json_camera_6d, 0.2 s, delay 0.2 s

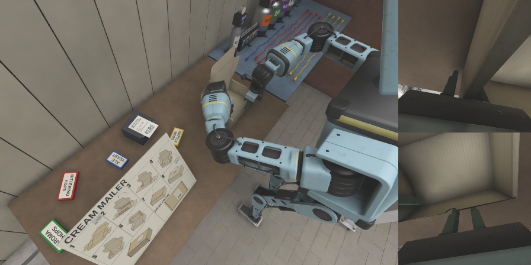R 259 -143 1031, -7 51 86, 59 -67 45, 26. L 144 -47 1009, 30 70 65, 59 -67 45, 30. Base. Camera 858, 7 -51 -86
{"right": {"position": [0.259, -0.143, 1.031], "rotation": [-0.805, -0.536, 0.253, 0.588, -0.671, 0.451], "gripper": 0.026}, "left": {"position": [0.144, -0.047, 1.009], "rotation": [-0.750, -0.255, 0.611, 0.592, -0.672, 0.446], "gripper": 0.030}, "base": [0.000, 0.000, 0.000]}

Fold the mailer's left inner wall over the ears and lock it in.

{"right": {"position": [0.259, -0.145, 1.029], "rotation": [-0.805, -0.535, 0.255, 0.589, -0.671, 0.451], "gripper": 0.026}, "left": {"position": [0.145, -0.044, 1.010], "rotation": [-0.761, -0.273, 0.588, 0.591, -0.666, 0.455], "gripper": 0.009}, "base": [0.000, 0.000, 0.000]}
